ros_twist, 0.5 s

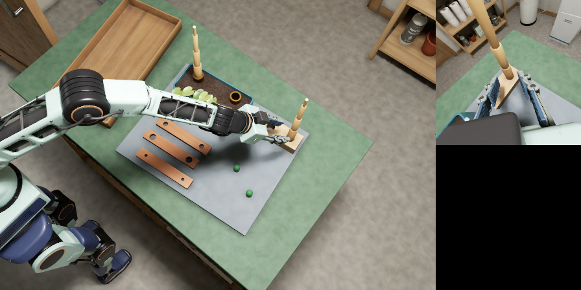R 699 -458 144, 58 -39 -71, -56 -83 0, 48. Base. Camera 181 -638 1276, 29 24 -93, 64 -76 0

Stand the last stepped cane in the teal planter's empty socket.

twist: {linear: {x: 0.046, y: -0.030, z: -0.040}, angular: {x: 0.00, y: 0.00, z: 0.00}}
gripper: {position: 0.048}
cmd_vel: {linear: {x: 0.000, y: 0.000}, angular: {z: 0.000}}
